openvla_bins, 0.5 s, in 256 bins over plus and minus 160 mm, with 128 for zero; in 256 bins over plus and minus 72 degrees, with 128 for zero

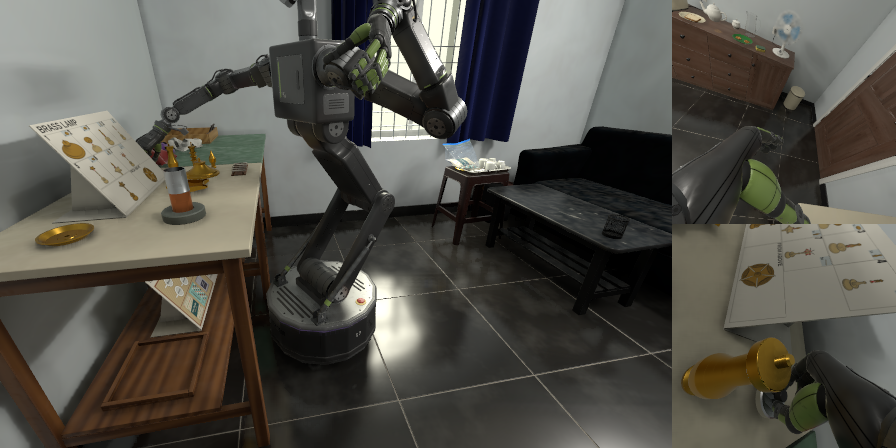R -799 -263 1333, -34 79 52, -38 39 -84, 5, tips 15 33 123, 15 62 124, 7 44 64, -10 43 57, -22 42 52. L 10 -306 606, -79 62 5, -45 -63 64, 96, tips 15 12 123, 21 -106 124, 4 -106 125, -13 -107 122, -28 -104 102. Base. Camera 1142, -1 -91 -42

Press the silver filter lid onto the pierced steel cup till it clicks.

130 73 97 128 127 127 0 128 128 128 128 128 128 128 128 128 128 128 128 128 128 128 128 128 128 128 128 128 255 128 128 128 128 128 128 128 128 128 128 128 128 128 128 128 128 128 128
